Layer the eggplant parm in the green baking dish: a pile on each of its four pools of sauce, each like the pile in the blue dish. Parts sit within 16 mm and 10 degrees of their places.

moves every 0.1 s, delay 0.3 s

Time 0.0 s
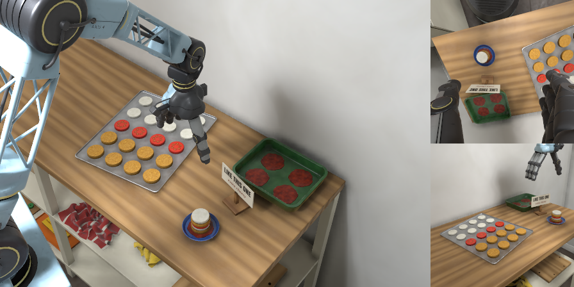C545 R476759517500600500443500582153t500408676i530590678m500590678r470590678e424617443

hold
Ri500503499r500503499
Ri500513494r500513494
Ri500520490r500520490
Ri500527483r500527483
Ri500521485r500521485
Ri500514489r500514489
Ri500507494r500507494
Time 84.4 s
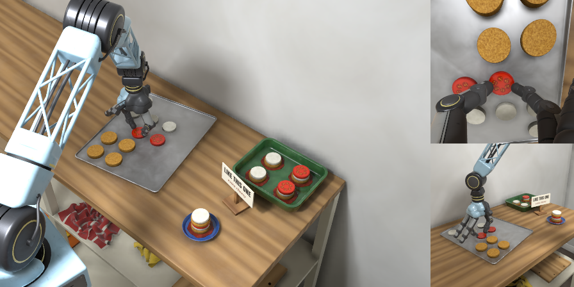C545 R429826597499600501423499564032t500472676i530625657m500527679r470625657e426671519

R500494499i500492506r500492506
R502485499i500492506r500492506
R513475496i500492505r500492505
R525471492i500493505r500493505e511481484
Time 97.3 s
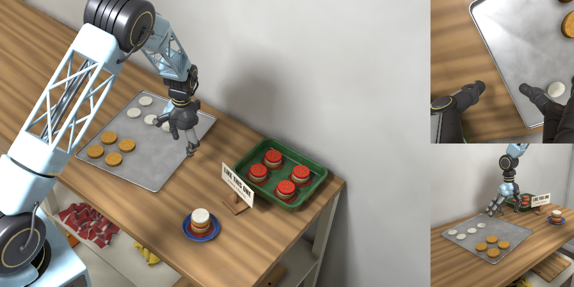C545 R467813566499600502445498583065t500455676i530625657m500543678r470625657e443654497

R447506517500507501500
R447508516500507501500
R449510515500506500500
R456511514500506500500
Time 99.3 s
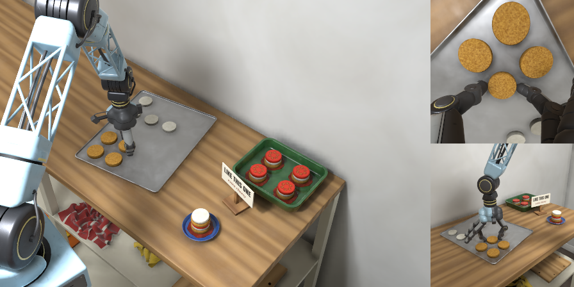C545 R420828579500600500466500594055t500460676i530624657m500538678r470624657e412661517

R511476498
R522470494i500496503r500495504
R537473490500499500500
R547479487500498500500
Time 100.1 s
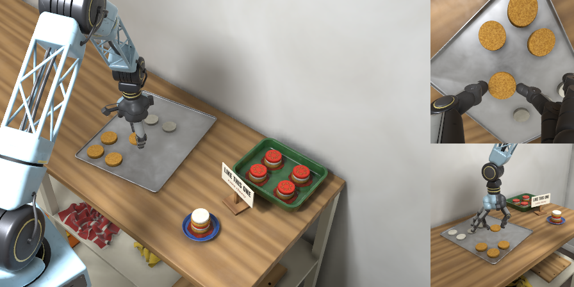C545 R434816576500600502464499593053t500461676i530614666m500537678r470614666e420653508

R554494486500498500500
R554495487500498500500
R554496487500498500500
R555497486500498500500e526507487
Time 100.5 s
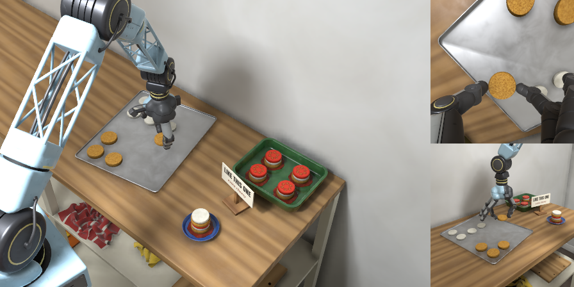C545 R456812571500600502462498592052t500461676i530614666m500536678r470614666e434652501

R555497485500498499500e525508487
R555497486500497499500e526509487
R554498487
R555499486500498500500
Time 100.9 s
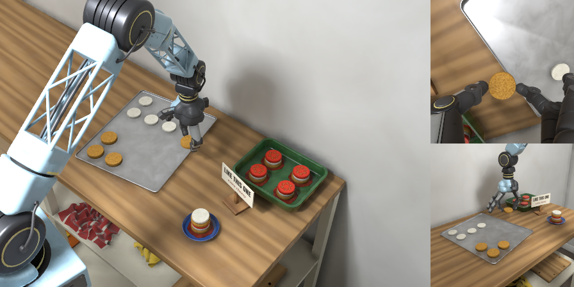C545 R478810566499600502459498591052t500461676i530614666m500536678r470614666e446654495

R554500486500498500500
R555499486500497499500
R554500486500497499500
R554500486
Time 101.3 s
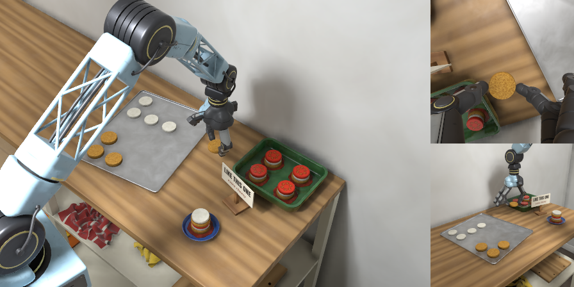C545 R500809561499600501456498590052t500461676i530614666m500536678r470614666e457659490

R554501486500498500500
R555501486
R555502486500498499500
R554502486500498499500
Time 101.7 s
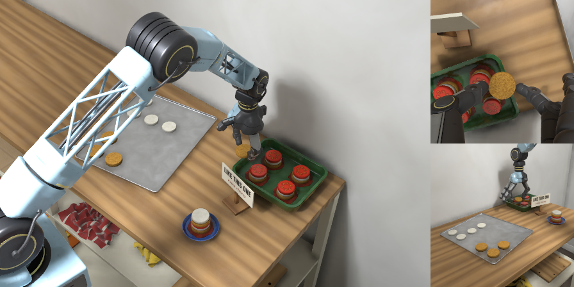C545 R522809555499600501453499588051t500461676i530614666m500536678r470614666e468666484

R554502486500498499500
R553503487501498500500
R545504489
R535504491500499499500
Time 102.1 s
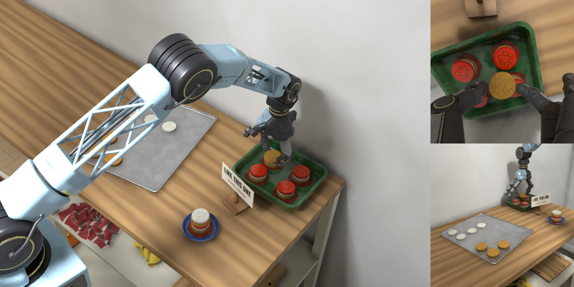C545 R545810550499600501450499587051t500461676i530614666m500536678r470614666e479676480

R519502495
hold
hold
hold
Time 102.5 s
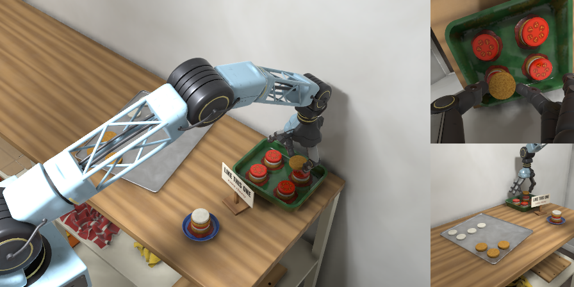C545 R564811546499600502448498585051t500461676i530614666m500536678r470614666e487689477

R500512501
R501523501
R500523501500499501500t500501500m500499500
R500510501t500499500m500501500
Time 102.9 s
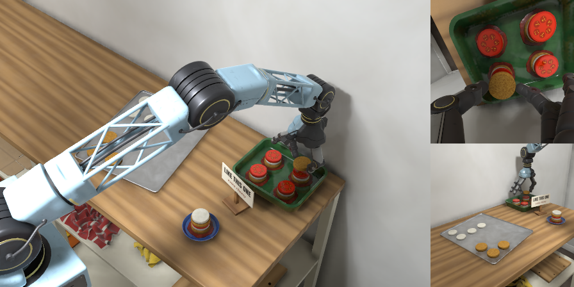C545 R565811545500600501448499585051t500461676i530614666m500536678r470614666e487690477

hold
Rt500498500m500501500
R500501500m500501500
Rt500497500m500503500
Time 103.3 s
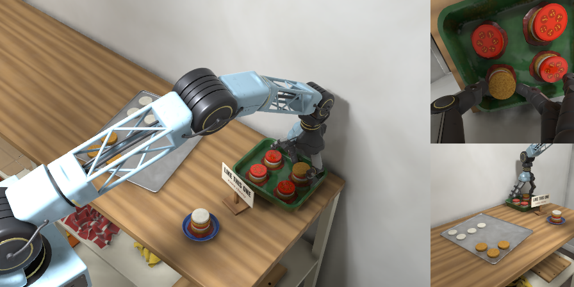C545 R566819546499600501447498585052t500461676i530614666m500536678r470614666e489695478

Rt500494500i500504497m500506500r500504497
R500495500i500507494r500507494
R500489500i500508493r500508493
R492486499500497500500i500507494r500507494
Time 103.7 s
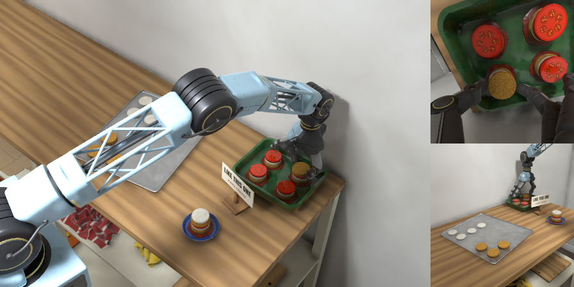C545 R565819546499600501447498585056t500459676i530614666m500538678r470614666e489695478

R480488498500493500500
R466491498500488500500i500503498r500503498
R454494497500486500500
R447496498500484500500
